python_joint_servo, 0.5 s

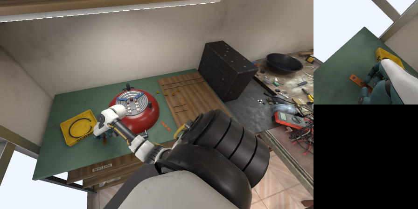R joints 14 -1 87 32 -77 -56, 482 -125 18, 4 5 -100, 56 82 6, 3, tips 18 33 107, 18 58 108, 7 45 63, -10 42 56, -22 42 51. Torso joints 455. Base. Head -51 51. Camera 40 -62 732, 40 -49 -78, -78 -63 0
arm.servo_j([0.239, -0.016, 1.520, 0.564, -1.348, -0.982])
arm.gripper.move(0.003)
arm.move_thumb(0.018, 0.033, 0.107)
arm.move_index(0.018, 0.058, 0.108)
arm.move_middle(0.007, 0.045, 0.063)
arm.move_ring(-0.010, 0.042, 0.056)
arm.move_little(-0.022, 0.042, 0.051)
torso.move(0.455)
base.move(0.000, 0.000, 0.000)
head.move(-0.890, 0.888)

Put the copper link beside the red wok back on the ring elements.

arm.servo_j([0.284, 0.113, 1.801, 0.664, -1.621, -0.794])
arm.gripper.move(0.000)
arm.move_thumb(0.018, 0.038, 0.104)
arm.move_index(0.019, 0.051, 0.105)
arm.move_ring(-0.011, 0.042, 0.056)
